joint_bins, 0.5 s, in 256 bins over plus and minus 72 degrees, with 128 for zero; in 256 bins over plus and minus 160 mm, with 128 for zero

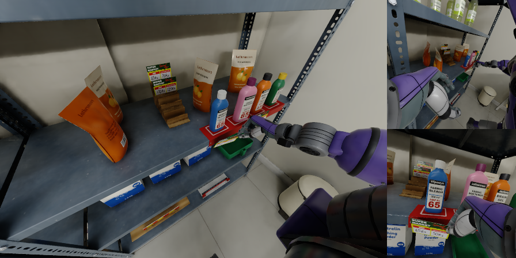R joints 126 126 -125 134 33 -17 66, 362 -389 14, 44 30 -85, 88 -35 33, 0, tips 15 41 124, 17 51 126, 6 45 62, -10 42 56. L joints 96 118 -62 125 156 -74 -17, 241 280 214, -41 -58 -71, -82 58 0, 46, tips 15 -16 124, 23 -78 126, 6 -77 125, -10 -40 66. Torso joints 427. Base. Head -31 44. Camera 157 -43 389, 61 -37 -70, -52 -85 0

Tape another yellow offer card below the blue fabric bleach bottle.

131 127 126 127 127 126 129 0 128 128 128 128 128 128 128 128 128 128 128 128 128 128 128 128 128 128 128 123 128 128 128 128 128 128 128 128 128 128 128 128 128 128 128 128 128 128
